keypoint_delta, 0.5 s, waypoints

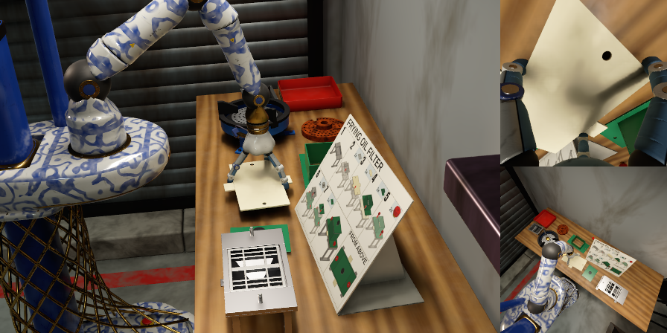R -26 906 1566, 0 100 1, 96 0 28, 142, tips 0 -88 142, 81 46 139, -82 47 138. Base. Camera 939, -3 49 87, 100 6 0

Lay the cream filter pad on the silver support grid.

R454426412497498503498501498t500511504i482493508m519490508 B500500500
